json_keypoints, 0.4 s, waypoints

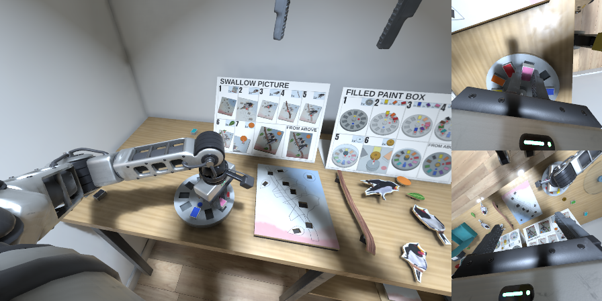R 402 29 475, 0 0 -100, 0 100 0, 110. L 366 170 57, 6 -7 -100, -98 20 -8, 21. Base. Head 25 42. Camera 116 35 510, 67 32 -67, 42 -91 0
{"right": {"points": [402.4, 29.1, 594.9, 402.4, -35.8, 474.9, 402.4, 94.2, 474.9]}, "left": {"points": [358.0, 177.9, 176.2, 345.9, 174.2, 55.1, 385.7, 166.0, 58.3]}, "base": [0.0, 0.0, 0.000], "head": [0.438, 0.733]}

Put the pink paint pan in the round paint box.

{"right": {"points": [402.6, 29.1, 594.8, 402.6, -35.8, 474.8, 402.6, 94.2, 474.9]}, "left": {"points": [356.2, 177.0, 164.2, 354.2, 171.3, 43.9, 373.7, 167.2, 45.5]}}
